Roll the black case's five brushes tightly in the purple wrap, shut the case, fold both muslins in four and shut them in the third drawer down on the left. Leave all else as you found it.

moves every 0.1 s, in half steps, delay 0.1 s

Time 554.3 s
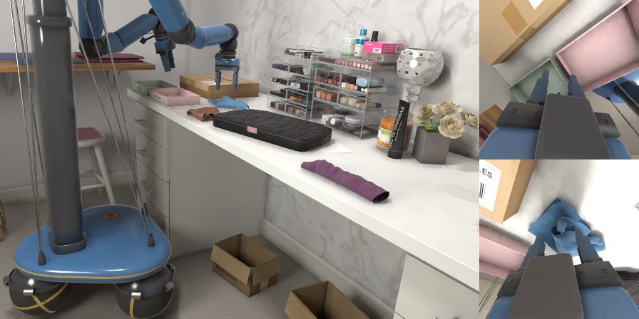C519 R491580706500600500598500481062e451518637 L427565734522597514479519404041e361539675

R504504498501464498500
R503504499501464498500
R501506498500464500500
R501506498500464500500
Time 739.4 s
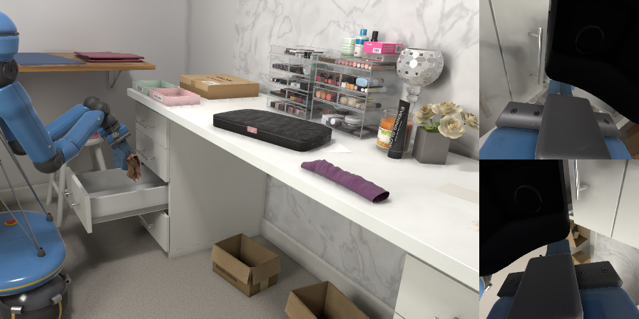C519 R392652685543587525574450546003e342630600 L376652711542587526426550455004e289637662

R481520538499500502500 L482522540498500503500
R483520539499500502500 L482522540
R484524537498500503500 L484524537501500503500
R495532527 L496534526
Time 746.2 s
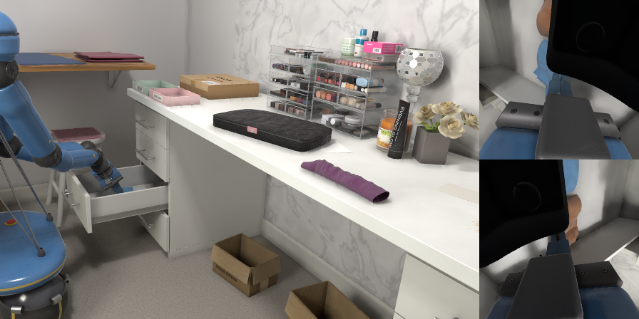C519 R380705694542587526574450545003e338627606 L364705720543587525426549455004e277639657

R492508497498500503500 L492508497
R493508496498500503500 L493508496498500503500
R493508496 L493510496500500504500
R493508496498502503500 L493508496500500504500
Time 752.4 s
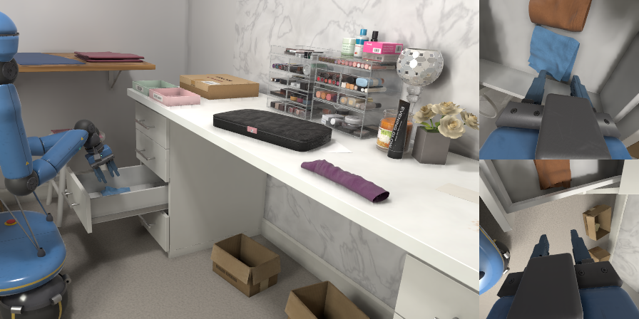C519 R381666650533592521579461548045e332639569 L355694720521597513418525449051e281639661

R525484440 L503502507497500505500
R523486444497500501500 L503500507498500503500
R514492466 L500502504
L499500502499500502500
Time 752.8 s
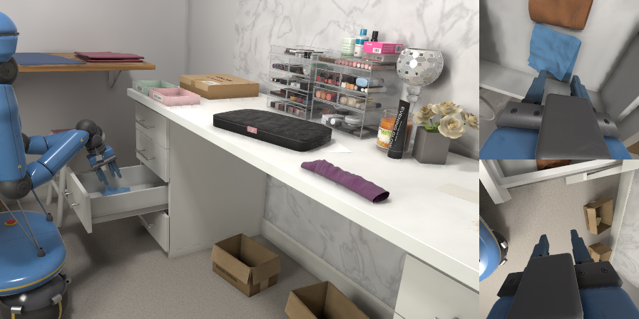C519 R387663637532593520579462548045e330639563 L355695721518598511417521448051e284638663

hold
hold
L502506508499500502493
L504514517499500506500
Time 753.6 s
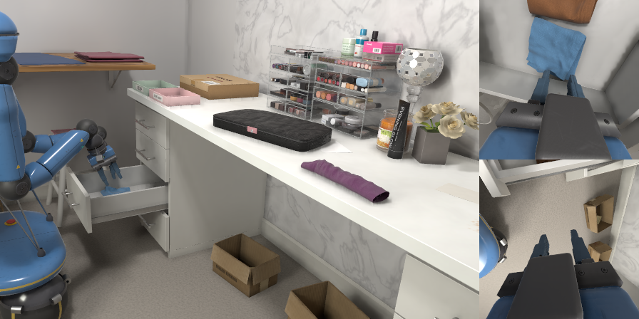C519 R387662636532593520579463548045e329639563 L356698725514599508416516449037e288637667

L504516519497500505500
L504516517497500505493
L499520509
L495524504500500504493
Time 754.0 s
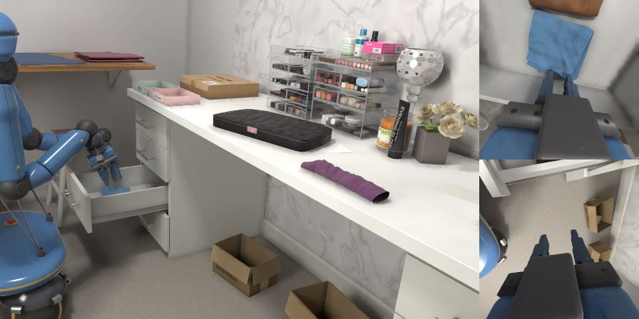C519 R387662636532593520579463548045e329639563 L357702729510599506415511448023e293635672

L494526501
L496524500499500502494
L497514498
L500502500500500500497
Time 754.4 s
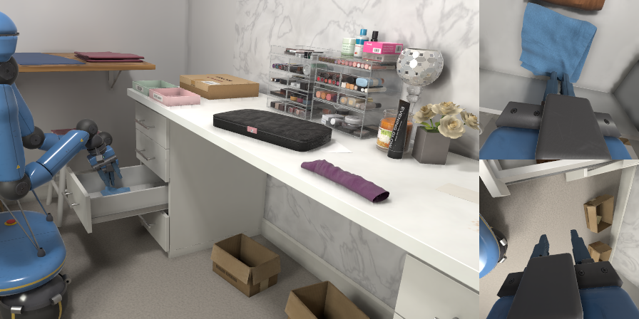C519 R387662636532593520579463548045e329639563 L356708730507600505415509448010e294634674

hold
L500500500
hold
L498504499
L497506498
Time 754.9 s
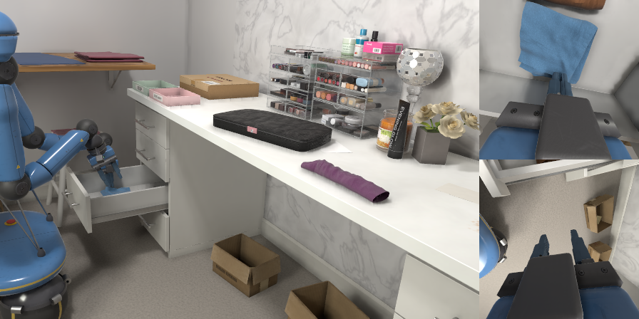C519 R387662636532593520579463548045e329639563 L356708730507600505415509448004e294634674

L495508497
L497508498
L497508498
L497508498
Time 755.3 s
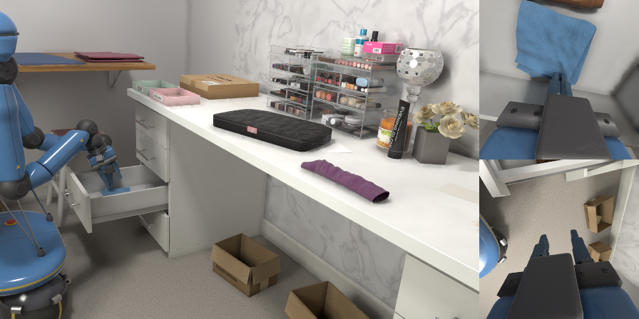C519 R387662636532593520579463548045e329639563 L355710729507600505415509448004e294634673

L495510497
L497508498
L497508498
L497508498
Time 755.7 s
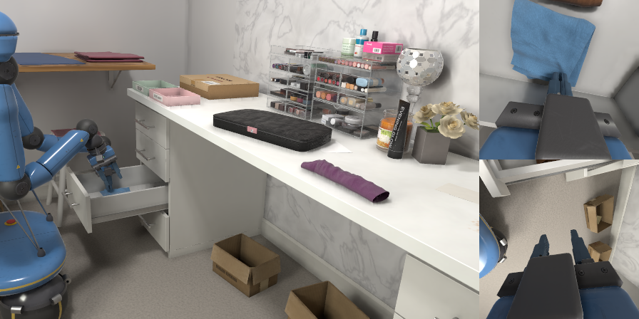C519 R387662636532593520579463548045e329639563 L354712729507600505415509448004e293634673

L497506498
L498504499
L498504499
L498504499
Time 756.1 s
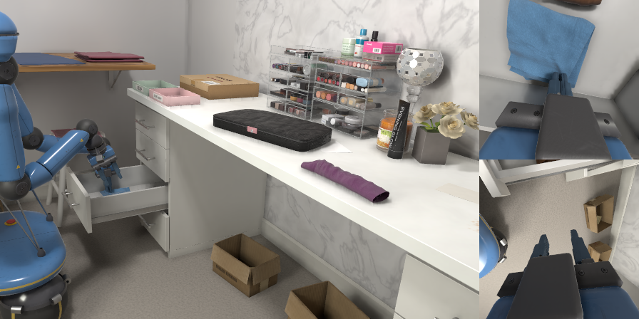C519 R387662636532593520579463548045e329639563 L354714728507600505415509448004e293634673

L498504499
L498504499
L498504499
L498504499
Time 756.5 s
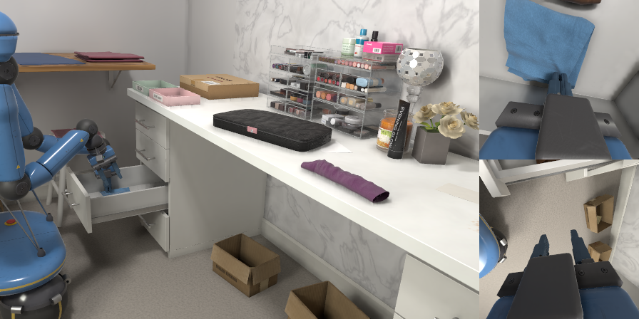C519 R387662636532593520579463548045e329639563 L353715728507600505415509448004e293634673

L498504499
L498504499
L500504500
L498504499
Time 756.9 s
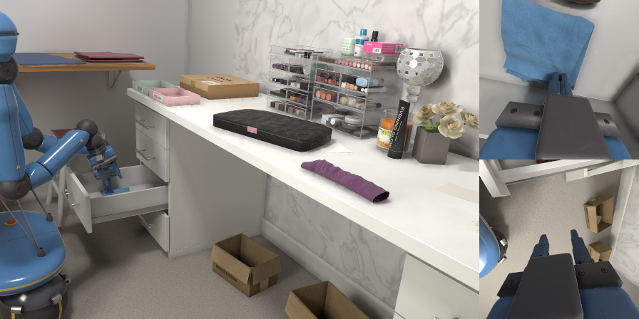C519 R387662636532593520579463548045e329639563 L353716728507600505415509448004e293634673

L498504499
L498504499
L499504497
L498506496
hold
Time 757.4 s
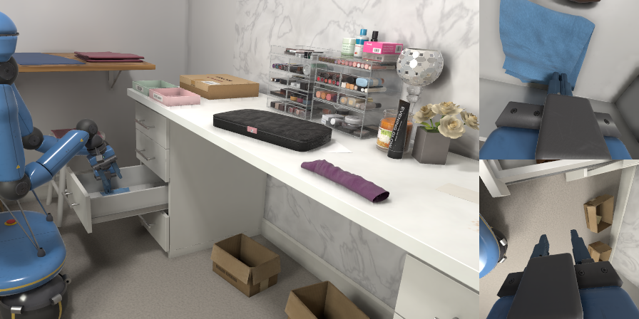C519 R387662636532593520579462548045e329639563 L353716728507600505415509448004e293634673

L500500500
hold
hold
hold
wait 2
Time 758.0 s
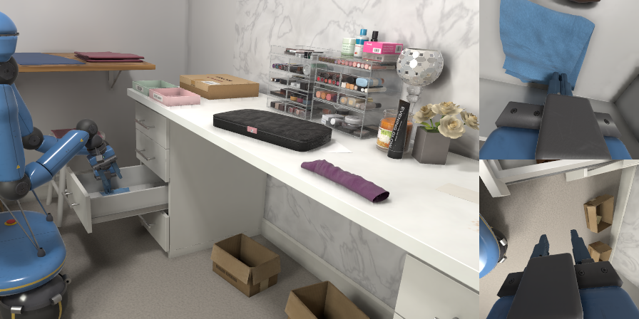C519 R387662636532593520579463548045e329639563 L353716728507600505415509448004e293634673

L495500497
L493500496
L492500495
L492500495
L492500495
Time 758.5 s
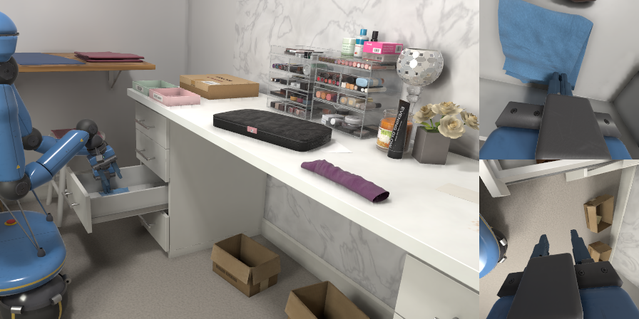C519 R387662636532593520579463548045e329639563 L352716727507600505415509448004e292635672

L493500496
L493500496
L493498496
L495494497
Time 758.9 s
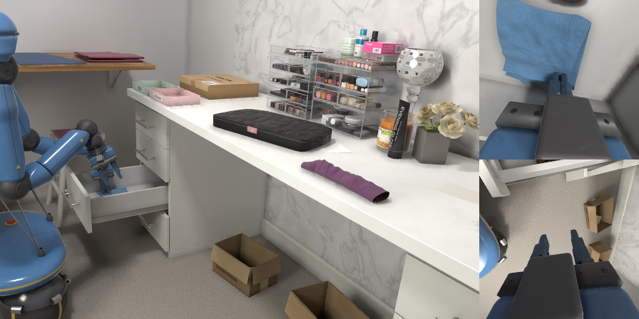C519 R387662636532593520579463548045e329639563 L350716726507600505415509448004e290636670

L497488498
L499480497
L499476497
L498484499
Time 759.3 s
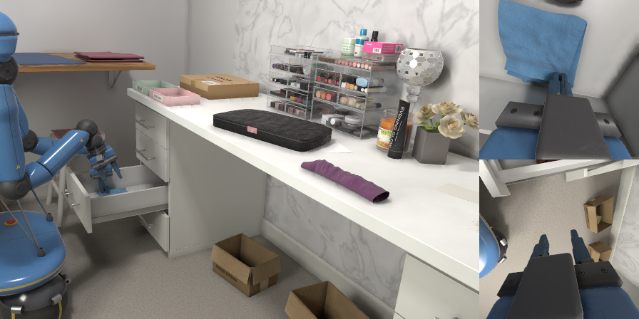C519 R387662636532593520579463548045e329639563 L349714725507600505415509448004e289636669

hold
L500500500
hold
L501496498500500500526
L501482491502500497500
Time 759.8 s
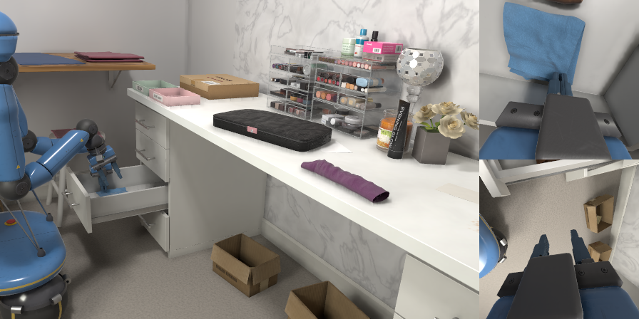C519 R387662636532593520579463548045e329639563 L349712725507600505415509448004e288636668

L501466487503500495500
L501458484503500495500
L502458482501500494517
L503460480503500492500
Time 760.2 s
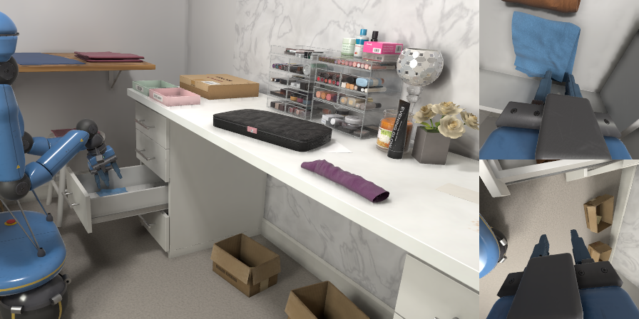C519 R387662636532593520579463548045e329639563 L349705723510599507415512448030e285638665

L503464480505500492500
L506464480506500490500
L506464480506500490500
L504464479506500490500
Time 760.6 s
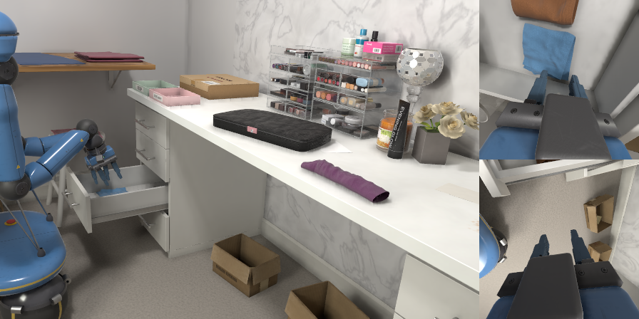C519 R387662636532593520579463548045e329639563 L350697718517598510416520449045e280639660

L504464479505500492500
L506464480504500490500
L504466482504500490500
L502480489503500495500
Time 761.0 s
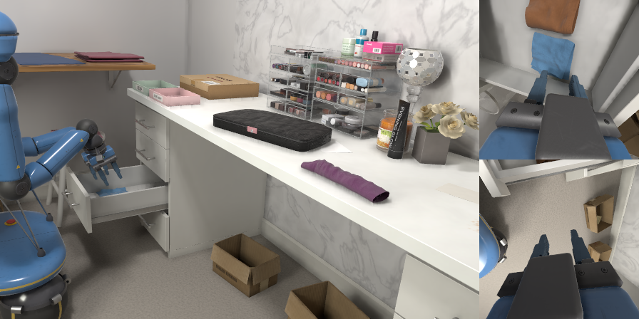C519 R387662636532593520579463548045e329639563 L351688714524596515418528450045e275639655

L499494497
hold
L500500500
L498498496501500498497
L488484485503500495500
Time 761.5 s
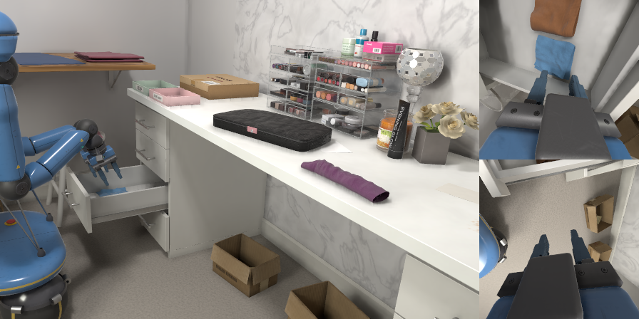C519 R387662636532593520579463548045e329639563 L351686712526595516419531450045e273639654

L476470473505500492500
L471464468505500492500
L471464468505500492500
L471464468506500490500
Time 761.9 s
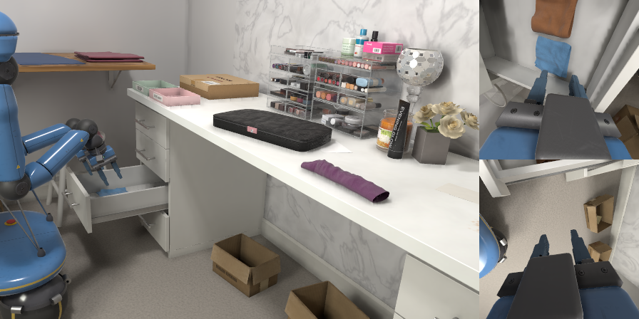C519 R387662636532593520579462548045e329639563 L347680707531593519421537452045e266639648

L471464468506500490500
L471464468505500489500
L469470466505500489500
L465490462506500490500
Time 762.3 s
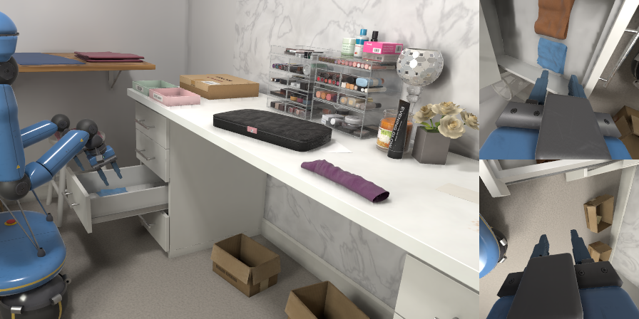C519 R387662636532593520579463548045e329639563 L340672700538589523424545453042e255637640

L461512457507500488500
L459522456510500485500
L459522456510500485497
L458522455508500486500
